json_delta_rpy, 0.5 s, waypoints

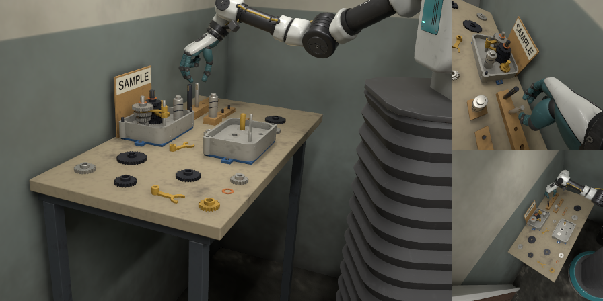R 554 -543 919, 0 0 -100, 95 30 0, 28, tips 15 25 124, 24 68 125, 7 68 125, -10 40 66, -22 39 60. Base. Camera 461 963 1261, 0 -93 -36, -100 -1 4

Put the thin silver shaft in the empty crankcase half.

{"arm": {"position": {"x": -0.7, "y": 0.3, "z": -68.2}, "rotation": {"roll": -0.1, "pitch": -0.1, "yaw": 0.2}, "thumb": {"thumb_x": 0.3, "thumb_y": 0.5, "thumb_z": 0.1}, "index": {"index_x": 0.0, "index_y": -0.5, "index_z": 0.0}, "middle": {"middle_x": 0.0, "middle_y": 0.1, "middle_z": 0.0}, "ring": {"ring_x": 0.1, "ring_y": 0.1, "ring_z": -0.3}, "little": {"little_x": 0.5, "little_y": 0.2, "little_z": -0.8}}, "base": {"forward": 0.1, "left": 0.1, "turn_left": 0.0}}
